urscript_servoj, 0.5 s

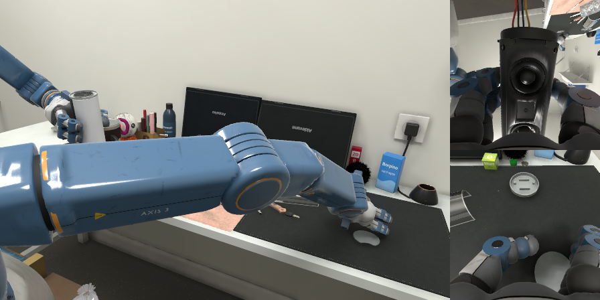R joints 38 72 9 39 27 17 24, 712 -539 37, 79 -9 -61, -12 -99 0, 52, tips 0 5 101, 15 80 112, -15 80 112. L joints 19 40 9 99 48 74 135, 460 74 233, -13 -96 -24, 99 -14 0, 51, tips 0 38 115, 21 -34 117, -9 -36 117. Torso joints 91. Camera -92 -522 473, 86 37 -36, 42 -91 5
servoj([0.6704, 1.2490, 0.1570, 0.6722, 0.4786, 0.2942, 0.4238]) # right
rq_move(139) # right
set_thumb([0.000, 0.005, 0.101]) # right
set_index([0.015, 0.080, 0.112]) # right
set_middle([-0.015, 0.080, 0.112]) # right
servoj([0.3380, 0.6906, 0.1575, 1.7281, 0.8308, 1.2987, 2.3637]) # left
rq_move(142) # left
set_thumb([0.000, 0.038, 0.115]) # left
set_index([0.021, -0.034, 0.117]) # left
set_middle([-0.009, -0.036, 0.117]) # left
set_torso([0.091])

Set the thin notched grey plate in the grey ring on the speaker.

servoj([0.7020, 1.2234, 0.2237, 0.7731, 0.4848, 0.2204, 0.3576]) # right
set_index([0.015, 0.079, 0.112]) # right
set_middle([-0.015, 0.079, 0.111]) # right
rq_move(174) # left
set_thumb([0.000, 0.010, 0.102]) # left
set_index([0.019, -0.012, 0.107]) # left
set_middle([-0.011, -0.011, 0.106]) # left
